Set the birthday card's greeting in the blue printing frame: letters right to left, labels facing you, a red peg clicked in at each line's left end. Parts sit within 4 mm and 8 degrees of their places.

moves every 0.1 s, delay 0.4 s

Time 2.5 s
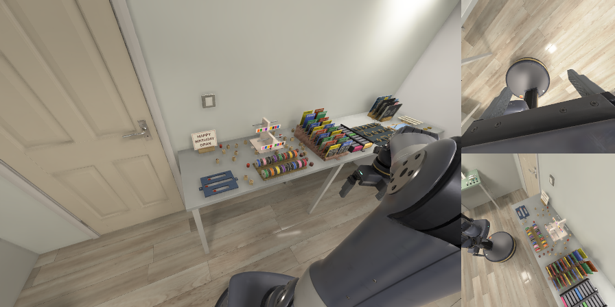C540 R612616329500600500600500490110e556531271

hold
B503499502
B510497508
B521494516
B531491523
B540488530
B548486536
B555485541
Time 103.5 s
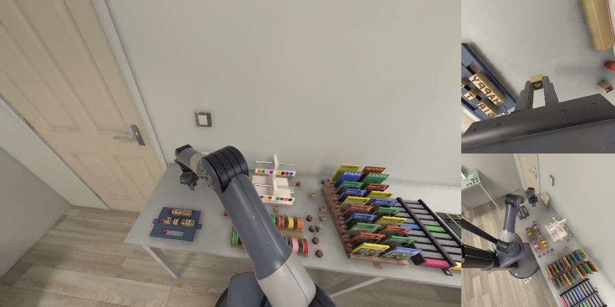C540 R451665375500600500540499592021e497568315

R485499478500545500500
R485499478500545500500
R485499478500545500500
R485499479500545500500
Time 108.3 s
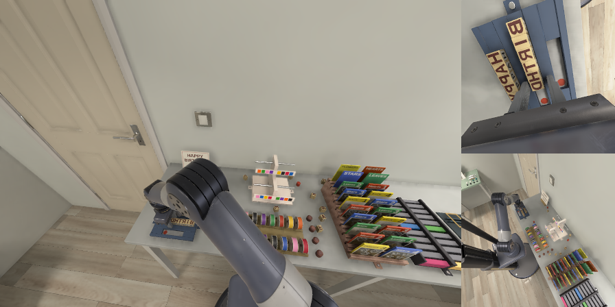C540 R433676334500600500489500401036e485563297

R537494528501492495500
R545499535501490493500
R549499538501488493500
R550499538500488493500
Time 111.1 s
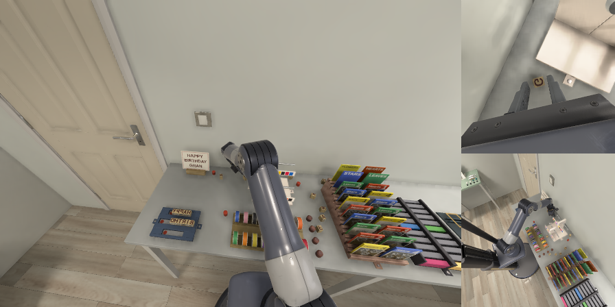C540 R522675404539591511555486418036e519573330

hold
hold
R501499500500500500464
hold
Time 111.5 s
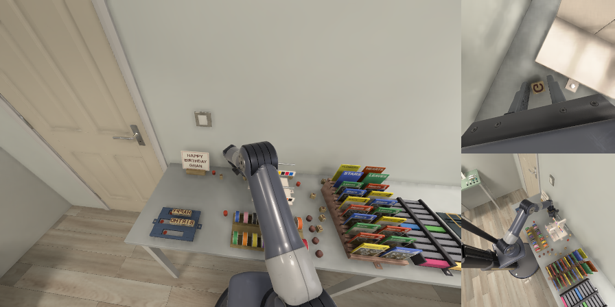C540 R524679404539591511556486418036e520576332

hold
hold
R500499498
hold
R499498498500499500500
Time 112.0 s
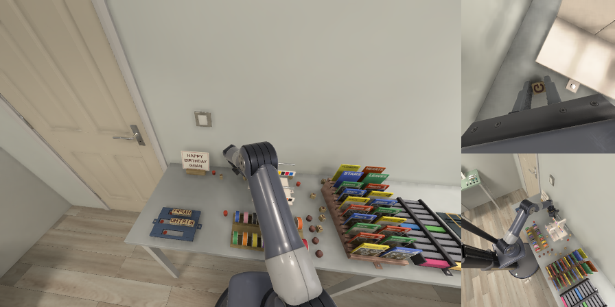C540 R524679405540591511556486418022e520576332

R497498498499498501500
R490497494497493502500
R481495488494487504500
R474494479492482505500
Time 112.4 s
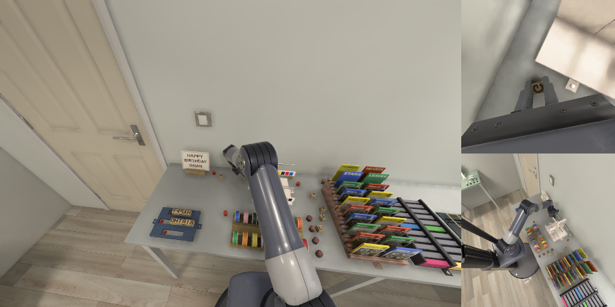C540 R523679404540591511556486418021e520576332

R470493472491479506500
R469492467492477506500
R470492466493476507500
R470492466493476507500
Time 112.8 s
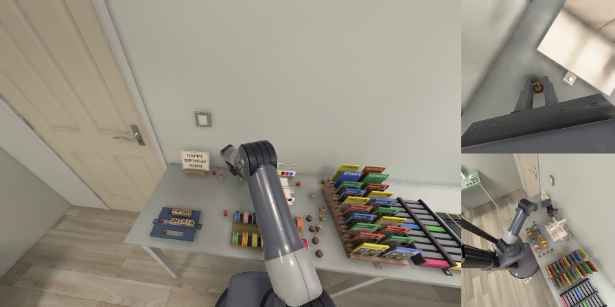C540 R517677401534593510567483428021e519574330

R469491466494475506500
R469491466495475506500
R469491467495475507500
R470492468496475507500
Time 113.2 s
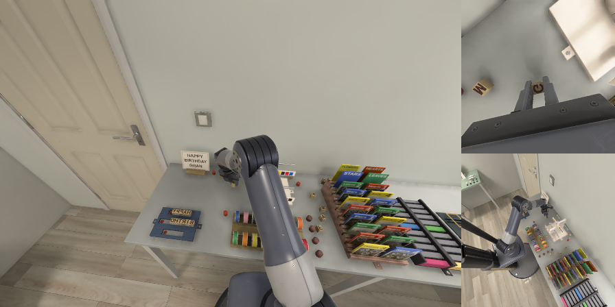C540 R504675387522597510589484458021e516564322

R470493467497474507500
R470494467498474507500
R470494466498474507500
R472494465499474507500
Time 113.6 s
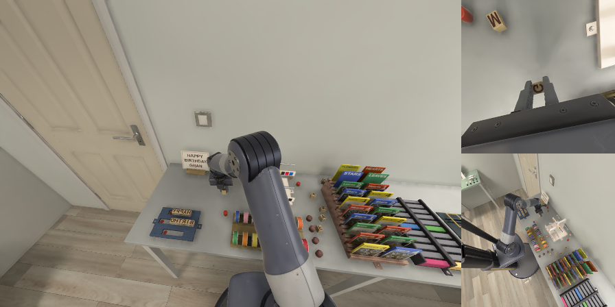C540 R490671373510599509599491495021e513556313

R473494465500474507500
R473495465501474507500
R473496465502474507500
R474496467502475508500
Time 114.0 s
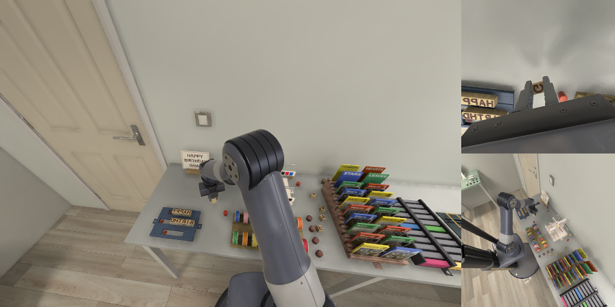C540 R477669358497600507594501534021e511550305

R475495470502476507500
R475496474503478507500
R475497476503479507500
R476498478504479507500
